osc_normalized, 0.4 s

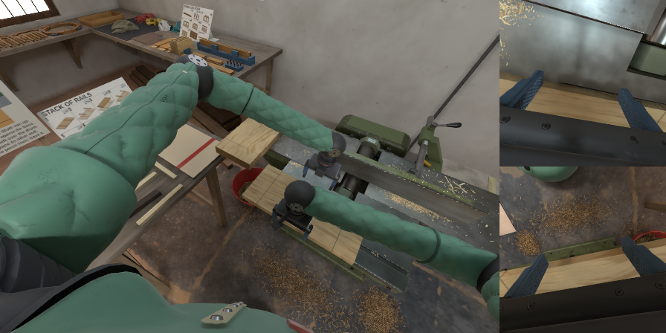R 484 -28 877, 0 0 -100, 34 94 0, 110. L 725 -112 877, 0 0 -100, -33 -94 0, 110. Base. Head 16 49. Camera 140 20 1582, 63 18 -76, 27 -96 0

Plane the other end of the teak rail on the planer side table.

[0.101, -0.039, -0.134, 0.001, 0.002, 0.012, -0.99, -0.101, 0.029, -0.137, 0.000, 0.000, 0.000, -1.00, 0.000, 0.000, 0.000, 0.000, 0.000]
